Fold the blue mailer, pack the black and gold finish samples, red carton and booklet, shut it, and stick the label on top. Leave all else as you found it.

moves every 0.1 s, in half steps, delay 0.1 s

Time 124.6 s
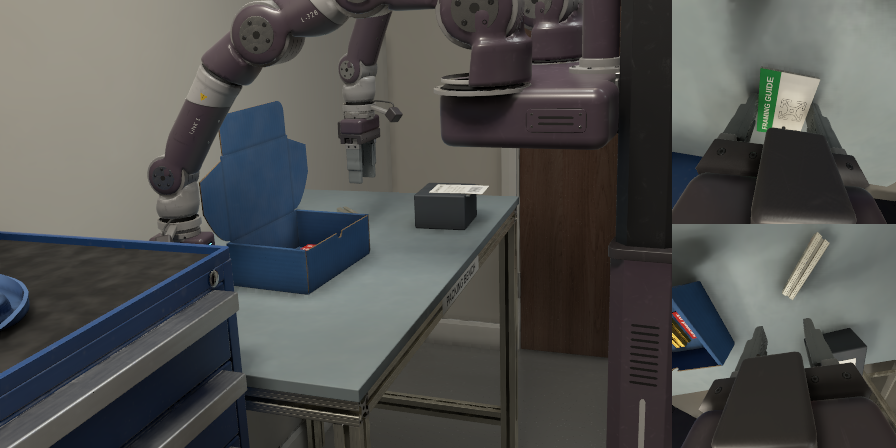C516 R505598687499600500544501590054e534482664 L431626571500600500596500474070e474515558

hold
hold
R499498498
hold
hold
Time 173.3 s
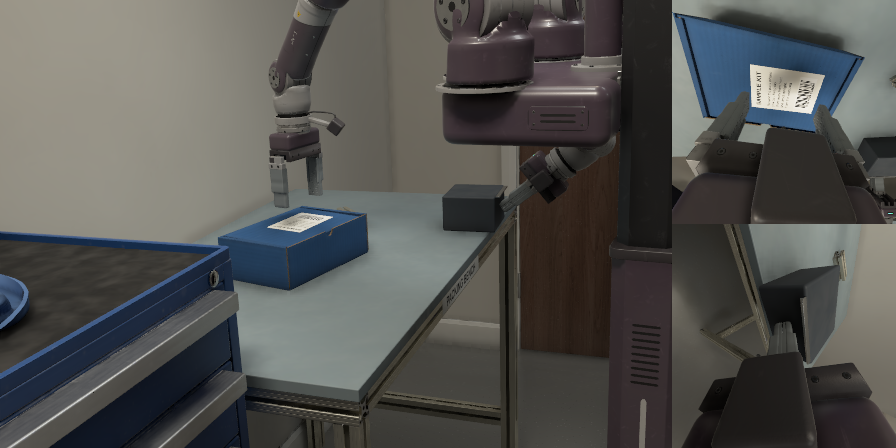C516 R578616680426562526441422521000e631513677 L474597637499600501557500582094e504492595

R505504496501500502500
R508514494
R509526496
R503530496
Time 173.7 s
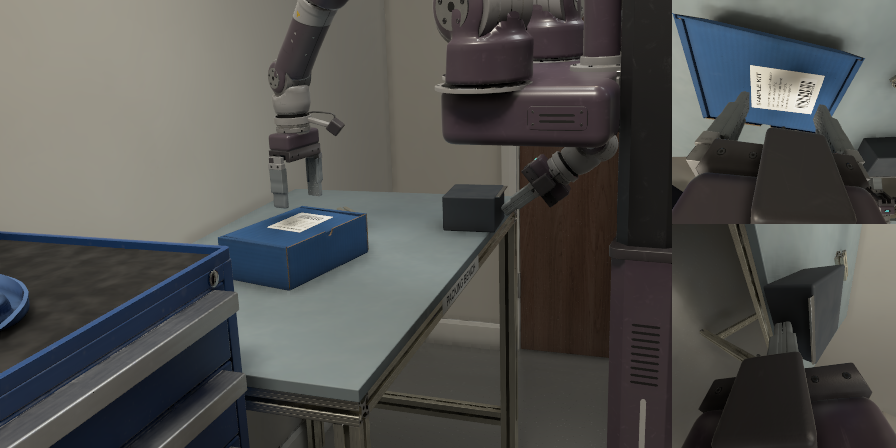C516 R579619679426562526442421520000e632517676 L474597637500600501557500582094e504492595

R496520500
R492508502
R493500499
R493496499
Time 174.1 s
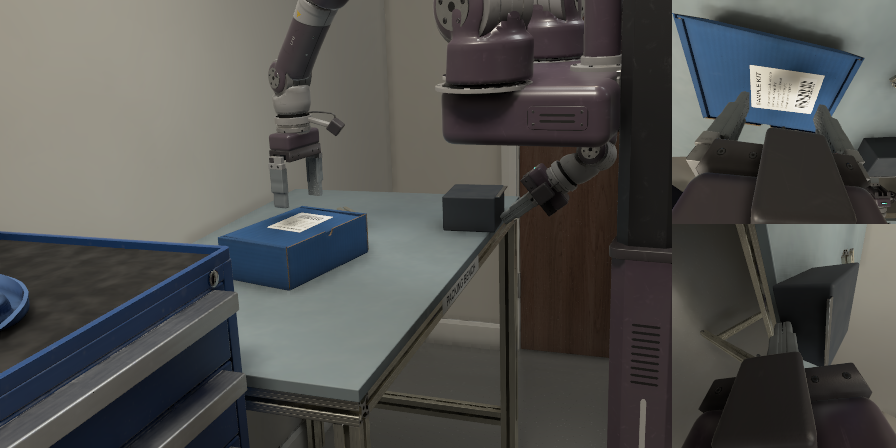C516 R577622680426562526442421520000e631520677 L474597637500600501557500582094e504492595

R494494501
R492492502
R488490503
R486492502
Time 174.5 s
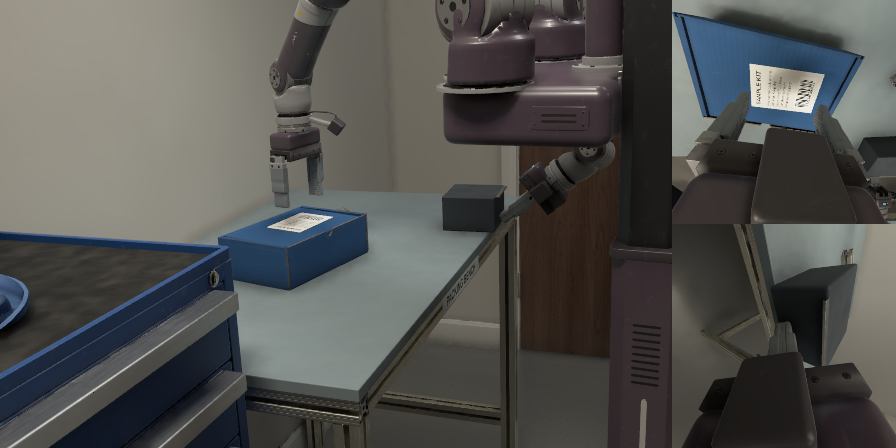C516 R577621680426562526441422520000e629518678 L474596637499600501557500582094e504492595

R484492503
R480494505
R477496507
R472498507
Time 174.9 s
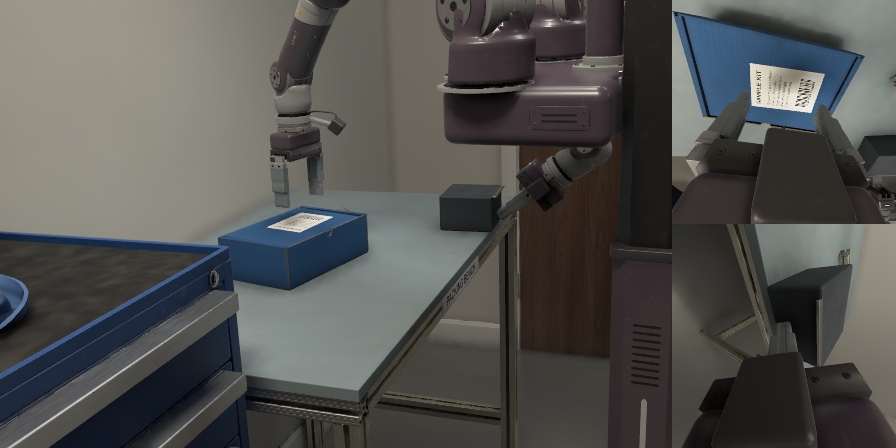C516 R576620681426562526441422520000e627517679 L474596637499600501557500582094e504492595

R469500508
R467500509
R462502509
R462502509
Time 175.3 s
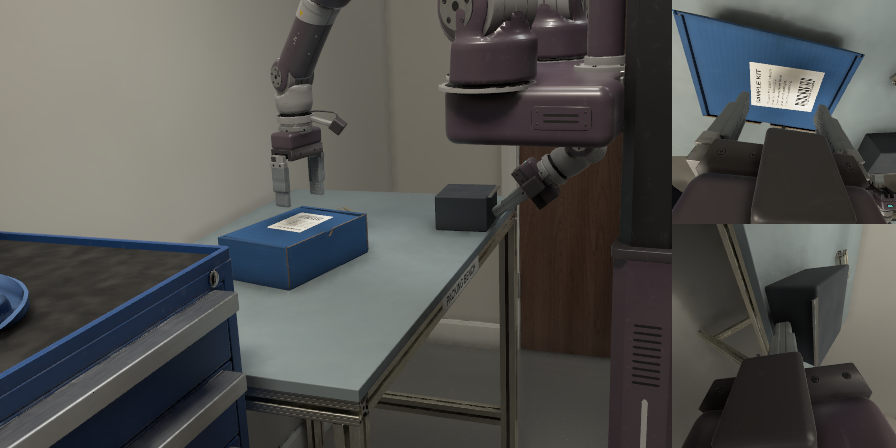C516 R573619681426562526441422521000e624516681 L475596637499600501557500582094e504492595

R495502503500500500500
hold
hold
hold
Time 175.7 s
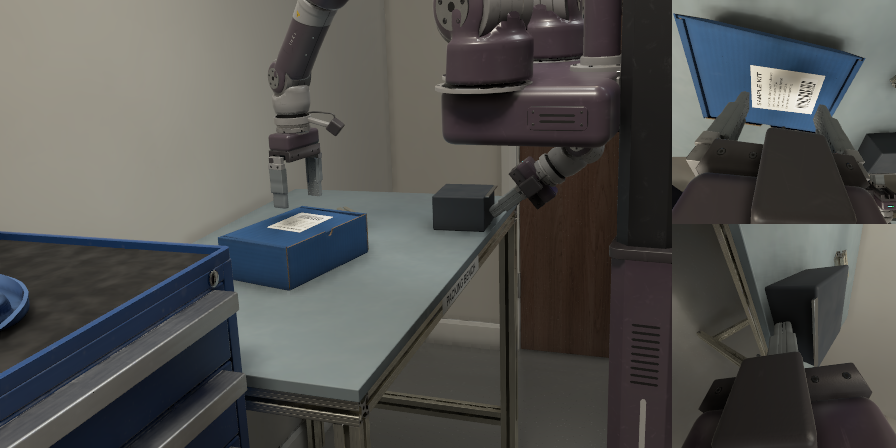C516 R572619682426562526441422521000e624516681 L474597637500600501557500582094e504492595

hold
R519492493 L489490477
R540480486500500500540 L477478451
R546452480500500500540 L470468428
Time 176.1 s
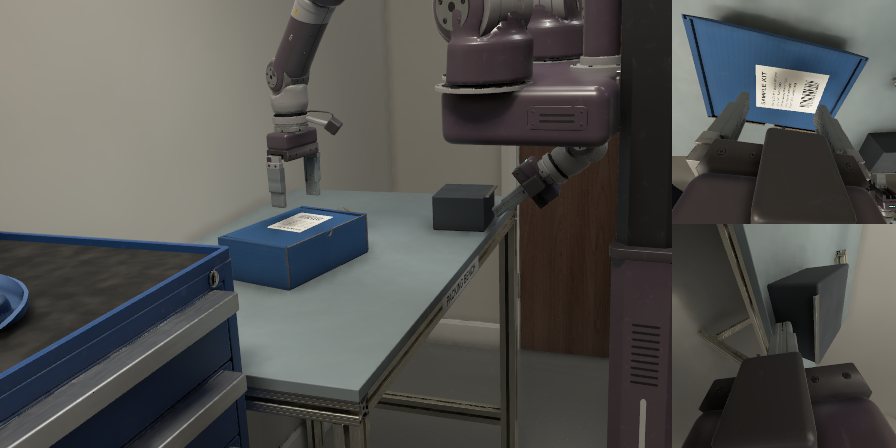C516 R576617681426562526441422521012e630515678 L471595632500600501557500582094e503488592

R540426481500500500540 L466464414
R531406485500500500540 L462462412
R522398490500498500540 L462462412
R516408492501498502524 L462462414
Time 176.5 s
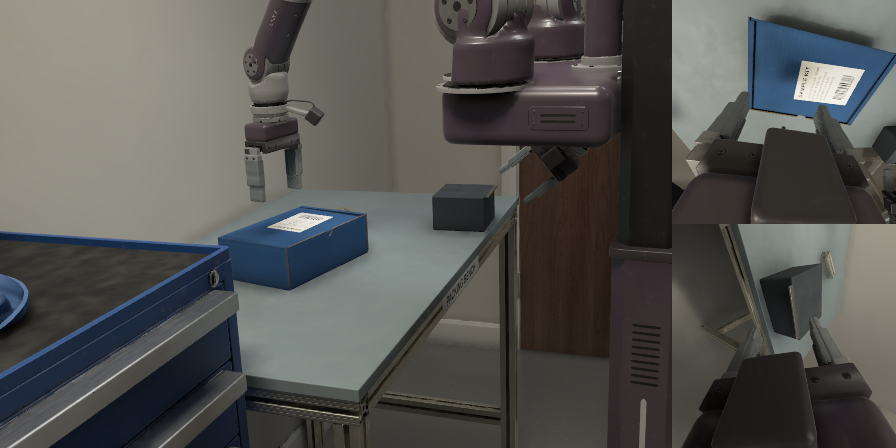C516 R584599678427563527441422521080e636495672 L463586614499600501557499582094e499478580

R513426494 L464464415497500499500
R506456495 L469468426
R503482496 L474474441
L486486465
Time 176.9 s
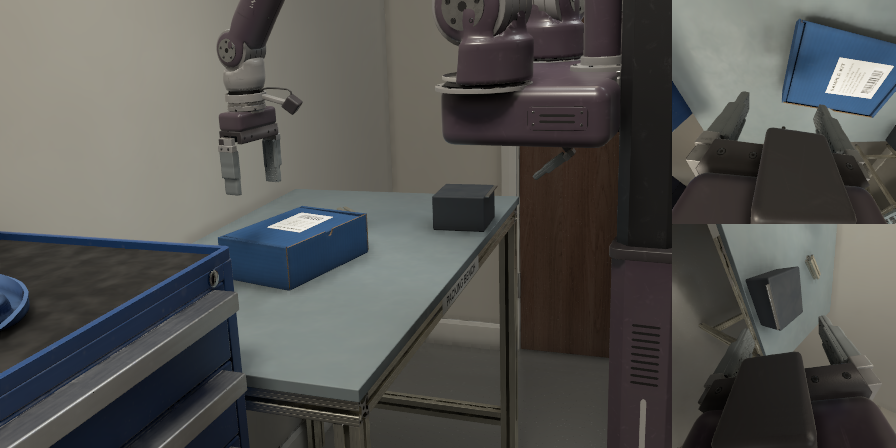C516 R586589677426562527441422520094e636485668 L456580598500600501557499582094e496471571

hold
L499498498
hold
hold
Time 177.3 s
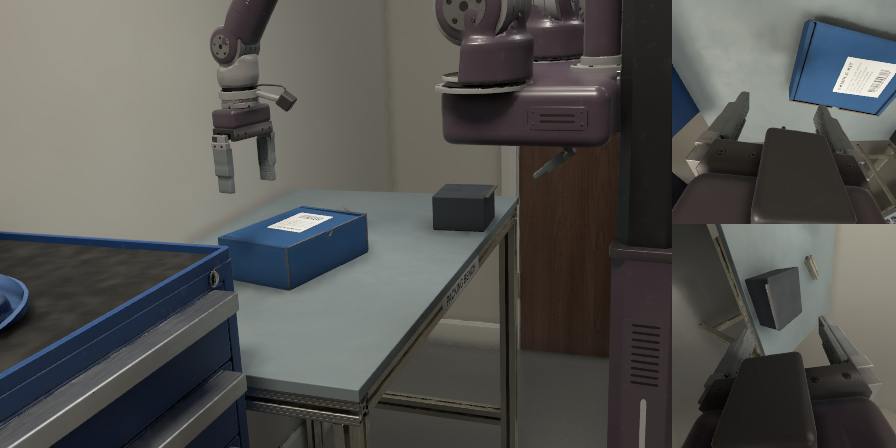C516 R586589677426562526442421520094e636485669 L456579597500600500557500582094e496471570

hold
R501498497
R503498496
hold
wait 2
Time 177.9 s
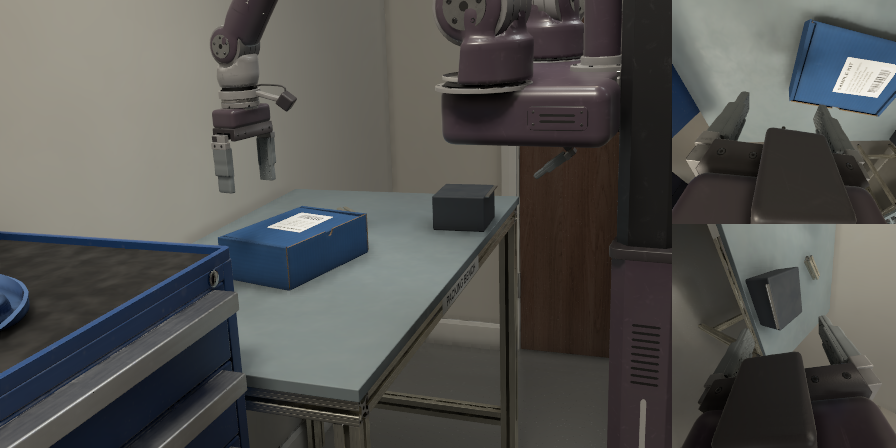C516 R586589677426562526442421520094e637485668 L456579597500600500557500582094e496471570

hold
hold
hold
hold
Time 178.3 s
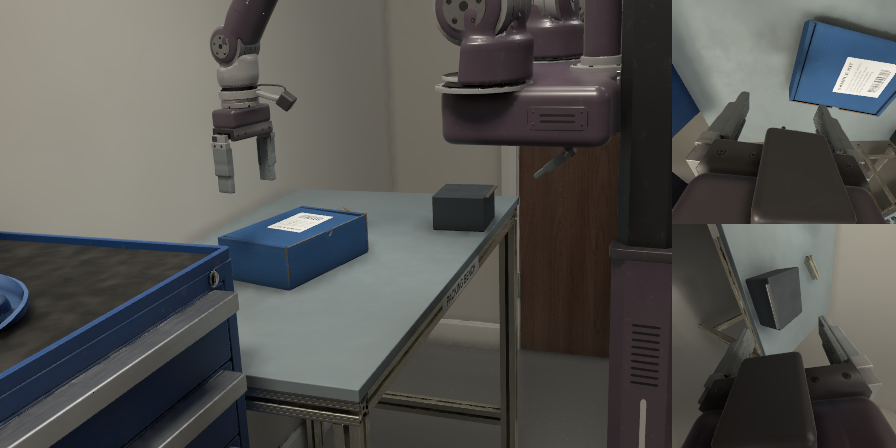C516 R586589677426562526442421520094e637485668 L456579597500600500557500582094e496471570

hold
hold
hold
hold
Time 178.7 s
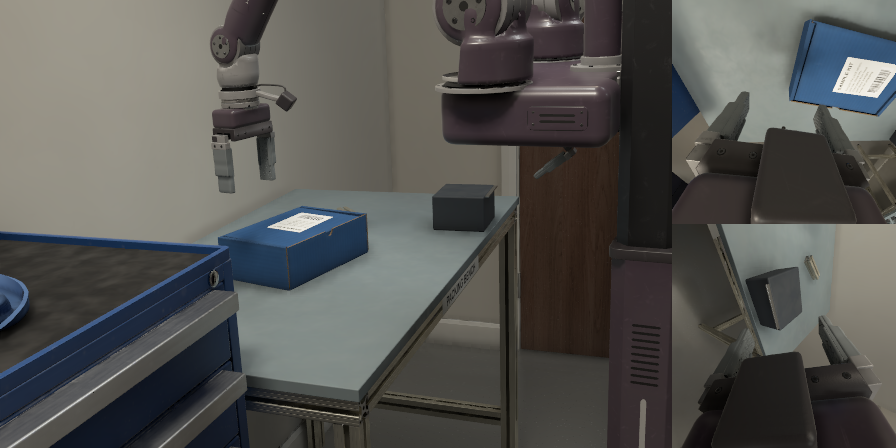C516 R586589677426562526442421520094e637485668 L456579597500600500557500582094e496471570

done
